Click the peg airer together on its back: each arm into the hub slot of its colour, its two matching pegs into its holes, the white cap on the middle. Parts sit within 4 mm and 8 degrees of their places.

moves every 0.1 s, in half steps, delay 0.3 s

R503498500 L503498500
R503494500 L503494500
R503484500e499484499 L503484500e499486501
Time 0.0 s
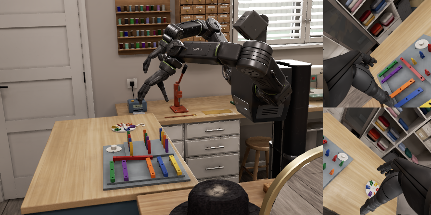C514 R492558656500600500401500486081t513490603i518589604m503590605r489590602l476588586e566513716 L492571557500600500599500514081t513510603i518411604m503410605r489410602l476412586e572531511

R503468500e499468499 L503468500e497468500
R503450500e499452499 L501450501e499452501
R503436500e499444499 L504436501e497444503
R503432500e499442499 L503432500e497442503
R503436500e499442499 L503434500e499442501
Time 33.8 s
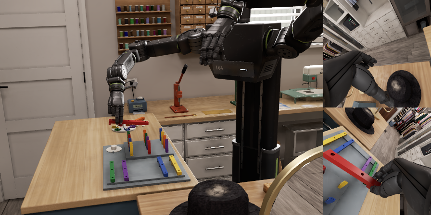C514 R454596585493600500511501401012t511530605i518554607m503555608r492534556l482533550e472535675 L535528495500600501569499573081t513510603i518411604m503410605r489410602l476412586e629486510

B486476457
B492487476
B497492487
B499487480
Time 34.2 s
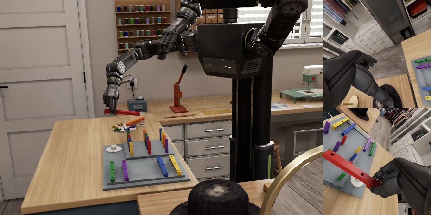C514 R443597631493600499492499400012t511530605i518554607m503555608r492534556l482533550e479535717 L506527529501600499581500559081t513510603i518411604m503410605r489410602l476412586e601486523

B499475462
B498464446
B496458437
B496457437
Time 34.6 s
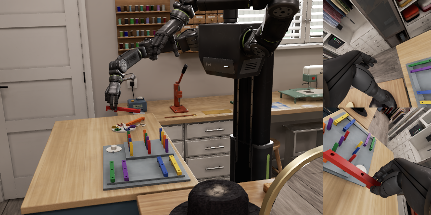C514 R443596637492600502488501401012t511530605i518554607m503555608r492534556l482533550e480536723 L501528531500600501583500555081t513510603i518411604m503410605r489410602l476412586e596486526

B496462445
B498473460
B499487480
hold
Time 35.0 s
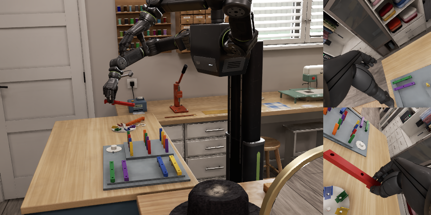C514 R433597682494600501471499404012t511530605i518554607m503555608r492534556l482533550e488535754 L473527569501600499592500540081t513510603i518411604m503410605r489410602l476412586e568486540

hold
hold
hold
hold
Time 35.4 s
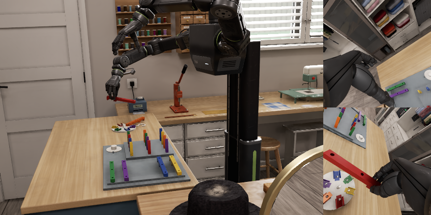C514 R435596691493600502466500406012t511530605i518554607m503555608r492534556l482533550e492536767 L468528575500600500594500535081t513510603i518411604m503410605r489410602l476412586e557487547

R502500510500500500500
hold
hold
hold
